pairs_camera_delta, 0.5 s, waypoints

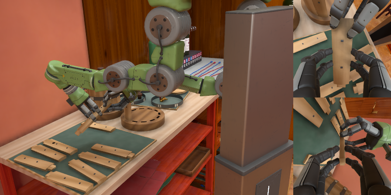R -175 32 1287, -84 52 13, -52 -72 -47, 11, tips 19 -13 147, 18 13 147, -18 15 147, -18 -13 147. L -230 78 1263, 52 72 46, 54 15 -83, 39, tips 19 26 146, 18 -28 146, -18 -29 146, -18 27 146. Base. Camera 643, -5 -94 -34

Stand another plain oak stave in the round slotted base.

R: position x=+0 y=+0 z=+0 grip=-11 thumb thumb_x=+0 thumb_y=+28 thumb_z=-15 index index_x=+0 index_y=-38 index_z=-23 middle middle_x=+0 middle_y=-38 middle_z=-23 ring ring_x=+0 ring_y=+38 ring_z=-23 | L: position x=+0 y=+0 z=+0 grip=-15 thumb thumb_x=+0 thumb_y=-12 thumb_z=-3 index index_x=+0 index_y=+19 index_z=-6 middle middle_x=+0 middle_y=+19 middle_z=-6 ring ring_x=+0 ring_y=-19 ring_z=-6 | base forward=+0 left=+0 turn_left=+0.0
